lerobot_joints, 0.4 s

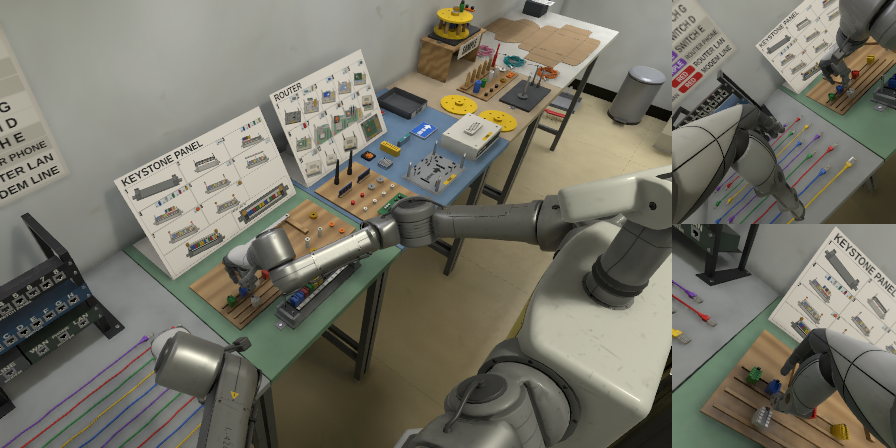R joints 66 5 -68 67 26 -77 76, 724 140 59, 0 0 -100, 100 1 0, 18, tips 15 26 134, 16 75 135, 7 47 80, -11 44 71. L joints 49 97 -62 130 59 -44 51, 562 397 191, -1 0 -100, -98 21 0, 104, tips 9 10 133, 25 -112 135, 6 -113 135, -11 -113 131. Torso joints 766. Base. Camera 122 562 995, 43 -57 -71, -77 -64 5
{"right_j1.pos": 66.4, "right_j2.pos": 4.6, "right_j3.pos": -67.6, "right_j4.pos": 67.5, "right_j5.pos": 26.5, "right_j6.pos": -77.3, "right_j7.pos": 76.3, "right_grip.pos": 18, "right_thumb_x.pos": 14.6, "right_thumb_y.pos": 26.4, "right_thumb_z.pos": 133.9, "right_index_x.pos": 16.3, "right_index_y.pos": 74.9, "right_index_z.pos": 135.5, "right_middle_x.pos": 7.0, "right_middle_y.pos": 47.2, "right_middle_z.pos": 80.2, "right_ring_x.pos": -10.6, "right_ring_y.pos": 43.6, "right_ring_z.pos": 71.1, "left_j1.pos": 49.1, "left_j2.pos": 96.7, "left_j3.pos": -62.1, "left_j4.pos": 129.7, "left_j5.pos": 59.2, "left_j6.pos": -44.3, "left_j7.pos": 50.9, "left_grip.pos": 100, "left_thumb_x.pos": 8.8, "left_thumb_y.pos": 10.0, "left_thumb_z.pos": 133.1, "left_index_x.pos": 24.9, "left_index_y.pos": -112.4, "left_index_z.pos": 134.9, "left_middle_x.pos": 6.5, "left_middle_y.pos": -112.6, "left_middle_z.pos": 135.3, "left_ring_x.pos": -11.4, "left_ring_y.pos": -113.2, "left_ring_z.pos": 131.3, "t1.pos": 765.6, "forward.pos": 0.0, "left.pos": 0.0, "turn_left.pos": 0.0}

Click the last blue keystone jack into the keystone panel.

{"right_j1.pos": 65.1, "right_j2.pos": 3.7, "right_j3.pos": -68.6, "right_j4.pos": 65.0, "right_j5.pos": 25.3, "right_j6.pos": -74.7, "right_j7.pos": 76.4, "right_grip.pos": 10, "right_thumb_x.pos": 15.8, "right_thumb_y.pos": 31.7, "right_thumb_z.pos": 133.9, "right_index_x.pos": 16.4, "right_index_y.pos": 68.0, "right_index_z.pos": 135.6, "right_middle_x.pos": 6.9, "right_middle_y.pos": 47.4, "right_middle_z.pos": 80.5, "right_ring_x.pos": -10.6, "right_ring_y.pos": 43.5, "right_ring_z.pos": 71.2, "left_j1.pos": 49.1, "left_j2.pos": 96.8, "left_j3.pos": -62.1, "left_j4.pos": 129.7, "left_j5.pos": 59.1, "left_j6.pos": -44.3, "left_j7.pos": 51.0, "left_grip.pos": 100, "left_thumb_x.pos": 8.8, "left_thumb_y.pos": 9.9, "left_thumb_z.pos": 133.1, "left_index_x.pos": 24.9, "left_index_y.pos": -112.5, "left_index_z.pos": 134.8, "left_middle_x.pos": 6.5, "left_middle_y.pos": -112.6, "left_middle_z.pos": 135.3, "left_ring_x.pos": -11.4, "left_ring_y.pos": -113.2, "left_ring_z.pos": 131.3, "t1.pos": 765.6, "forward.pos": 0.1, "left.pos": 0.1, "turn_left.pos": 0.0}
